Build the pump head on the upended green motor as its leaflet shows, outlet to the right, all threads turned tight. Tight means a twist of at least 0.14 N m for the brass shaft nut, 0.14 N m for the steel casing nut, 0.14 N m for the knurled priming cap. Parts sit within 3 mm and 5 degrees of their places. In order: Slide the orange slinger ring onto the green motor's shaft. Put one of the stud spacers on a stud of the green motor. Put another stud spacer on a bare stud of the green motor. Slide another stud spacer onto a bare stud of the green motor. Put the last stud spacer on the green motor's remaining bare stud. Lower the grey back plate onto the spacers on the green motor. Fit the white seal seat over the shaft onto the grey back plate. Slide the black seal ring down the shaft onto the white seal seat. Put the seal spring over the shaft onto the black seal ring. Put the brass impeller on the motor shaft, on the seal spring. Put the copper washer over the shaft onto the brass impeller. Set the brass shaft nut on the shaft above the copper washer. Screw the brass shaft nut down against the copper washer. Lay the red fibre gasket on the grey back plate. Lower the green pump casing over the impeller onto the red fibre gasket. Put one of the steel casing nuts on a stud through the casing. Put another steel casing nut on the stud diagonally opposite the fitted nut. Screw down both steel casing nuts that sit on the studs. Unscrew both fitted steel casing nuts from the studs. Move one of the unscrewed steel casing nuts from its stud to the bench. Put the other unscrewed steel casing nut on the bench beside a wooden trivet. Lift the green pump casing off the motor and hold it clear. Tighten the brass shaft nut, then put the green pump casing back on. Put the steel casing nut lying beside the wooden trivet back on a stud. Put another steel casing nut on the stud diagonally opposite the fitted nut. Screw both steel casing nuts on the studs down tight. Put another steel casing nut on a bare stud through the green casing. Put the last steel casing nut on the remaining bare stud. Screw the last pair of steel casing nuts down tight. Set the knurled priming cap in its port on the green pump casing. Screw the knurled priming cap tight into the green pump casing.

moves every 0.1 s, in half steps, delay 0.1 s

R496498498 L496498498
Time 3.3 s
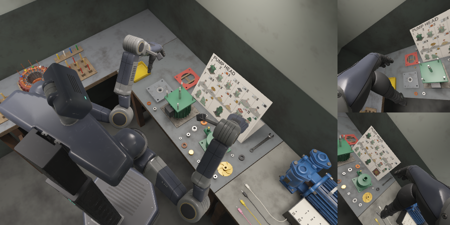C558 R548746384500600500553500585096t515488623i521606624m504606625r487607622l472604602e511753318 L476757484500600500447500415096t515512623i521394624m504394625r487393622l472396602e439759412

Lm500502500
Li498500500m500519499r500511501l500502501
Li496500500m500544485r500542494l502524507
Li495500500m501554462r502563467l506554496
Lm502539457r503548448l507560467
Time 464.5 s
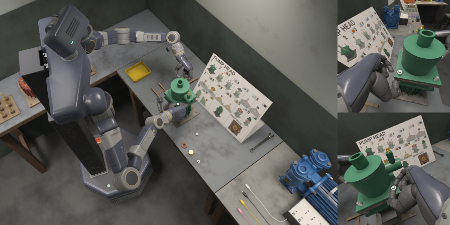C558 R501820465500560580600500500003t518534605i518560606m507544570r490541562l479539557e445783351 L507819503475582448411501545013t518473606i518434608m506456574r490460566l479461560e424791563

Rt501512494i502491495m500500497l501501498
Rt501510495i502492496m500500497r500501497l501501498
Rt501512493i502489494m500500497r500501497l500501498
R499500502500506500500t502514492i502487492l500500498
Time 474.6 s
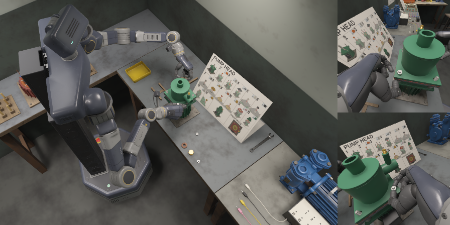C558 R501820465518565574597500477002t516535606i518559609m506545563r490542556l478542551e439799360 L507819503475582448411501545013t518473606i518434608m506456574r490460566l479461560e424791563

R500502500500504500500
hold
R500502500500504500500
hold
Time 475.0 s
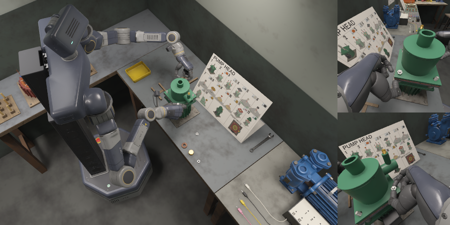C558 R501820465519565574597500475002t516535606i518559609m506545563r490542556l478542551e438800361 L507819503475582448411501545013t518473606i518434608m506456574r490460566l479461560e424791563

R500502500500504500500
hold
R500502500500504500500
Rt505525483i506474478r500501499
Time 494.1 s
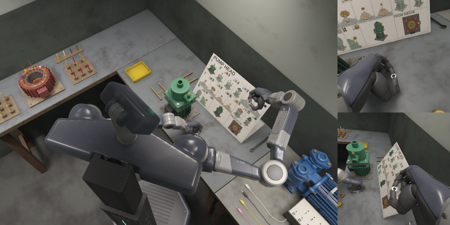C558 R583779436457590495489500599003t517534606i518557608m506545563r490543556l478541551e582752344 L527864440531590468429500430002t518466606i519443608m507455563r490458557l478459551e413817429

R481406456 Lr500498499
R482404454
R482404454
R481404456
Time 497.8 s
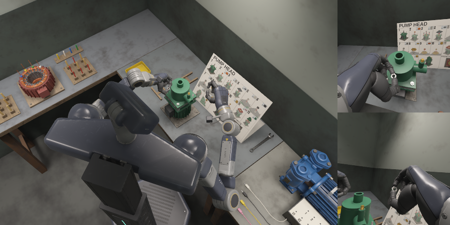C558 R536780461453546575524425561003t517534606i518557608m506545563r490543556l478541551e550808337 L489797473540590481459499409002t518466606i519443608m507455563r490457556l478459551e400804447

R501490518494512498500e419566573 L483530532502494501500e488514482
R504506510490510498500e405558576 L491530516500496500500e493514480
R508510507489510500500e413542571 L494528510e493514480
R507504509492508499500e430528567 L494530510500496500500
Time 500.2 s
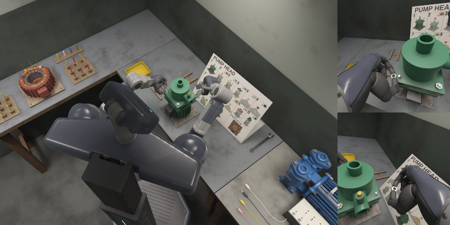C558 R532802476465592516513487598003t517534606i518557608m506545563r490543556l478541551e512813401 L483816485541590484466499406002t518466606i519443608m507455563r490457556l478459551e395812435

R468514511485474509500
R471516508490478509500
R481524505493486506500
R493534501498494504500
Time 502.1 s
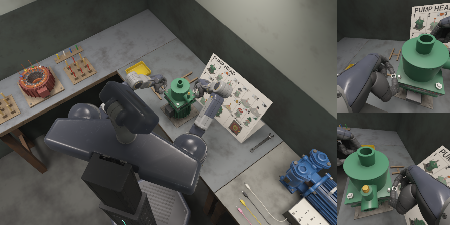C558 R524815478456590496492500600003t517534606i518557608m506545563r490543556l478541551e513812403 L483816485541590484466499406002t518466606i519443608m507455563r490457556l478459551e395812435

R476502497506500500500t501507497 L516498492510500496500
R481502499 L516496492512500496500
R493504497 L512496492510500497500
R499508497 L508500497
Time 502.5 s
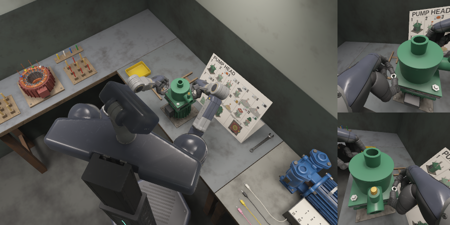C558 R520816478456590499492497600003t517533607i519557608m506545563r490543556l478541551e511814400 L486815484543590490466506406002t518466606i519443608m507455563r490457556l478459551e396814433

R501512498 L503504497
R500512500 L501508498
R499514497 L499510497
L499512497
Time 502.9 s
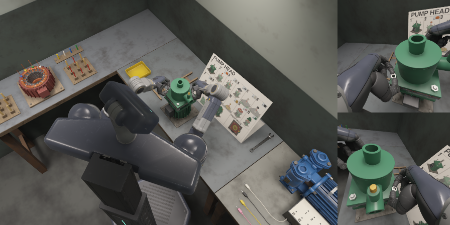C558 R520818478456590499492497600003t518533607i519557608m506545563r490543556l478541551e511814399 L487817484544590491466507406002t518466606i519443608m507455563r490457556l478459551e397814431

L498512499
L499510497
hold
hold
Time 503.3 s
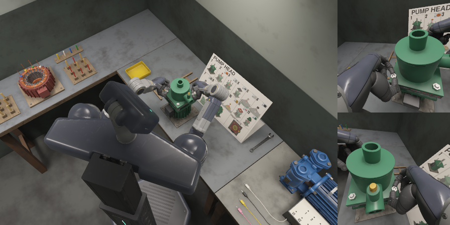C558 R520819478456590499492497600003t518533607i519557608m506545563r490543556l478541551e511815399 L487819484544590491466507406002t518466606i519443608m507455563r490457556l478459551e397815429

Rt501506497i502492495 Lt501494497i501508495
Rt500502499i500497498 Lt500498499i500503498
Rt500499500i500501500 Lt500501500i500499500
R499500497t500497500i500502500 Lt500502500i500498500
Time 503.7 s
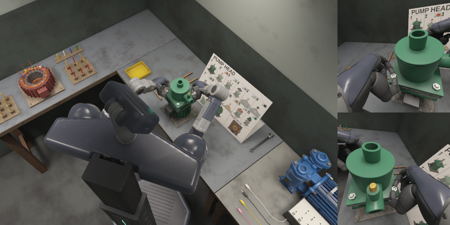C558 R520819478456590499492497600003t518533606i518558608m506545563r490543556l478541551e511815399 L487819484543590491466507406003t518466606i518442608m507455563r490457556l478459551e397815429

Rt500496501i500503500 Lt500504501i500497500
Rt500495500i499504500 L501498498t500505501i500496500
Ri499507500m500499505r500498504l500500503 Lt499505500i499492499m500501505r500502504l500500503
Rm500498507l500499503 Lt499502499i499494499m500500506r500501503l500501503
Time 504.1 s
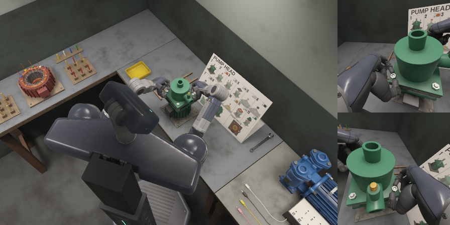C558 R520819478456590499492497600010t518528607i518562608m506545563r490543556l478541551e511815399 L487819484544590491466507406010t518471607i518438609m507455563r490457556l478459551e397815429

Rm500498507r500498507l501498506 Li499497499m500500506r500502506l501502506
Rm500500506r500499504l501499503 Lm500500505r500501504l500501503
Rm500500504r500500504l500500503 Lm500501505r500500504l500500503
Rm500501503r500500502l500500502 Lr500500502l500500502
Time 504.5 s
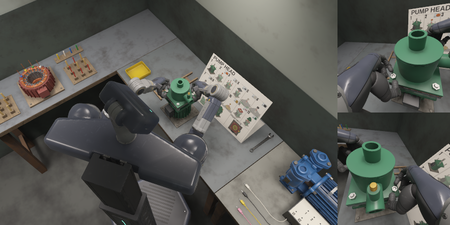C558 R520819478456590499492497600013t518527606i518566608m506543572r490541563l478540557e511815399 L487819484544590491466507406013t517473606i517433607m507456571r490459562l478460557e397815429

R501496498500498500500r500500502 Lr500500502
R503482497500494500500m500500501r500500502 Lr500500502
R508468497497488501500l501500501 Lr500500502l501500501
R517466496497478503500 Lr500501501
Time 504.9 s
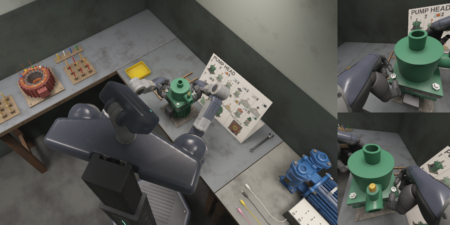C558 R521817478456590497489498599013t518527606i518567608m506544574r490541565l478540559e512814400 L487819484544590491466507406013t517472606i517433607m507456574r490459565l478460558e397815429

R527470492497470503500e546466540 Lr500501501
R542464472496468505500r500499500e570470524
R554458453496468505500e582474510
R552458446497474503500l500499500e587480492
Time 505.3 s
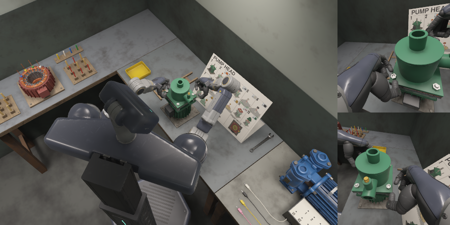C558 R528809474455588485467500595013t518527606i518567608m506543574r490540566l479540559e521808407 L487819484544590491466507406013t517472606i517433607m507456574r490460566l479460559e397815429

R545462447499480502500e599484469
R542466450499482502500e606480452
R538468453498482504500e597474453
R533474462498486504500e576472462
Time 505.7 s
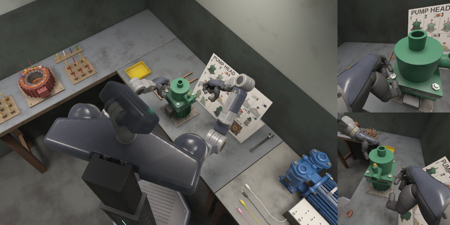C558 R539801462458588477453501588013t518527606i518567608m506543574r490540566l479539559e542804401 L487819484544590491466508406013t517472606i517433607m507456574r490460566l479460559e397815429

R518484477498492504500e543482479
hold
hold
hold
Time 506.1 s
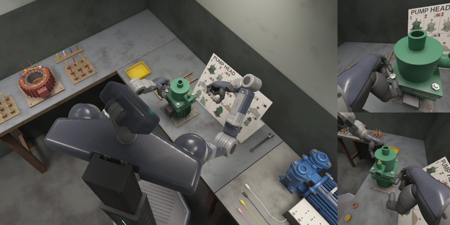C558 R542799458457587474448500585013t518527606i518567608m506543574r490540566l479539559e552800396 L487819484543590491466507406013t517472606i517433607m507456574r490460566l479460559e397815429

hold
hold
Re521492485
Re541482469
Re547476465
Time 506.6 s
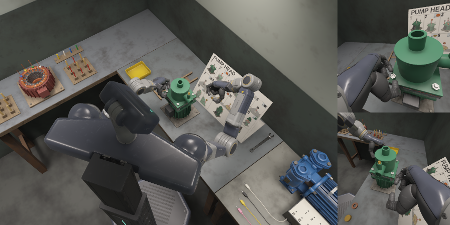C558 R542799459457587474448500585013t518527606i518567608m506543574r490540566l479539559e557799392 L487819484544590491466507406013t517472606i517433607m507456574r490460566l479460559e397815429

Re544472466
Re544468466
Re544464466
Re543460468
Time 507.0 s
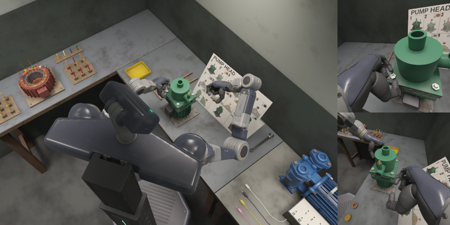C558 R542799458458587474448500585013t518527606i518567608m506543574r490540566l479539559e566792385 L487819484544590491466507406013t517472606i517433607m507456574r490460566l479460559e397815429

Re542454472
Re539450473
Re536446476
Re533440477
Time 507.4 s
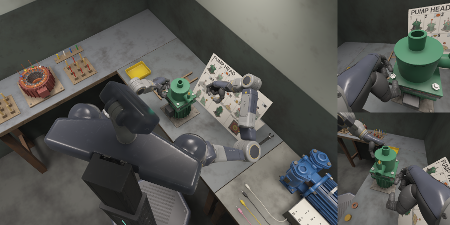C558 R542799458458587474448500585013t518527606i518567608m506543574r490540566l479539559e573784380 L487819484544590491466507406013t517472606i517433607m507456574r490460566l479460559e397815429

Re530436480
Re526434485
Re522432489
Re518428492
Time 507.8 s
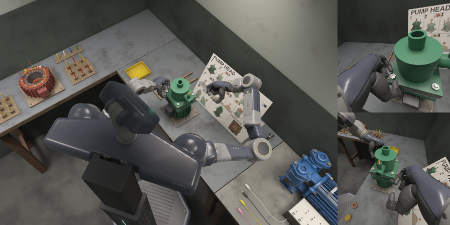C558 R542799458457587474448500585013t518527606i518567608m506543574r490540566l479539559e580770375 L487819484543590491466507406013t517472606i517433607m507456574r490460566l479460559e397815429

Re513432494
Re506454500
hold
hold
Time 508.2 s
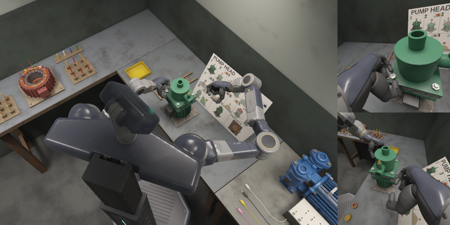C558 R542799458458587474448500585013t518527606i518567608m506543574r490540566l479539559e583757374 L487819484544590491466507406013t517472606i517433607m507456574r490460566l479460559e397815429

hold
hold
R493496501504500502500
R485490505510500506500e501498498
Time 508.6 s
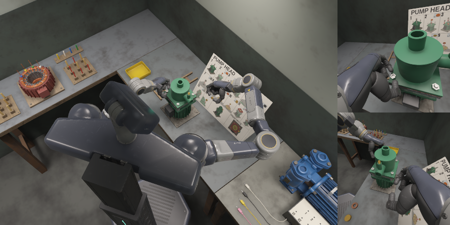C558 R542799459457587474448500586013t518527606i518567608m506543574r490540566l479539559e583756374 L487819484543590491466507406013t517472606i517433607m507456574r490460566l479460559e397815429

R479482509517500511500e502496490
R472474515523500513500e501502492
R466464521529502518500e501510487
R462454524536506523500e501512481
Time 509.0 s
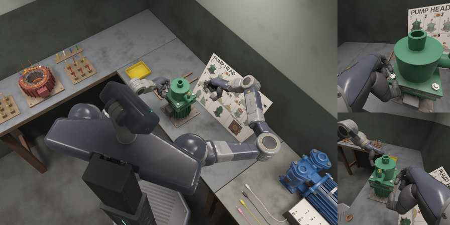C558 R537794462450585486449483584013t518527606i518567608m506543574r490540566l479539559e583756372 L487819484543590491466507406013t517472606i517433607m507456574r490460566l479460559e397815429

R466446525539510527500e502510475
R470438527542516530500e501510470
R480432528542524530500e500516468
R491430527540530529500e498522467
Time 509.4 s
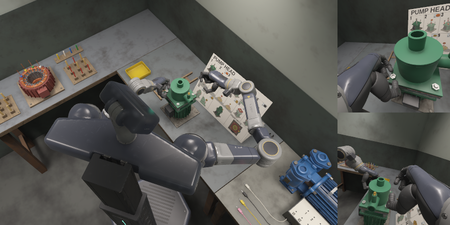C558 R530781469433573516464450578013t518527606i518567608m506543574r490540566l479539559e584758366 L487819484544590491466507406013t517472606i517433607m507456574r490460566l479460559e397815429

R505432526536536530500e498520469
R521440523527542528500e497516464
R534454518519548527500e495518464
R541474510509550525500e494520461
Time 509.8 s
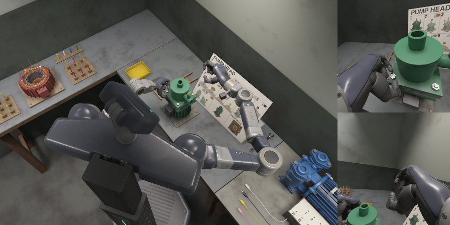C558 R533767476430551551498428569013t518527606i518567608m506543574r490540566l479539559e583761359 L487819484544590491466507406013t517472606i517433607m507456574r490460566l479460559e397815429

R544496503495550522500e493518465
R543518494484546517500e491520464
R535542484474540515500
R520560472467532512500e489516468
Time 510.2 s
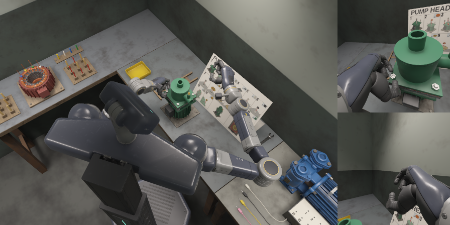C558 R543768477445545571533434568013t518527606i518567608m506543574r490540566l479539559e582765350 L487819484544590491466507406013t517472606i517433607m507456574r490460566l479460559e397815430

R503570460459524509500e489514468
R484576448454514507500e489512469
R468576440454504507500e490508472
R457572435456496508500e491506475
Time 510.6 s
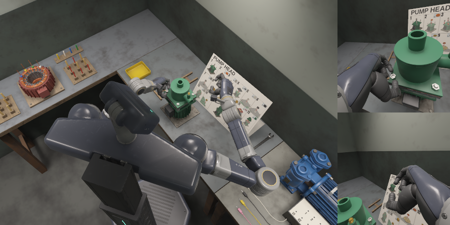C558 R543784468452562562548460578013t518527606i518567608m506543574r490540566l479539559e579769342 L487819484543590491466507406013t517472606i517433607m507456574r490460566l479460559e397815429

R449562434458490507500e493504480
R445550433464484505500e492504482
R448540438468482504500e495502485
R453530444474484505500e496500490
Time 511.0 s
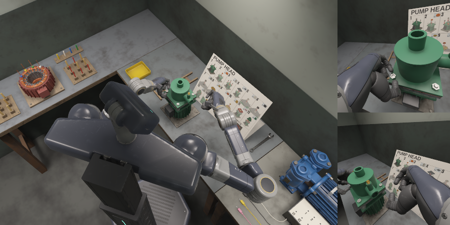C558 R531799451444575535541489590013t518527606i518567608m506543574r490540566l479539559e576772335 L487819484543590491466507406013t517472606i517433607m507456574r490460566l479460559e397815430

R462520455481486503500e497500492
R472512467486490503500e500500496
R482506482493494501500
hold
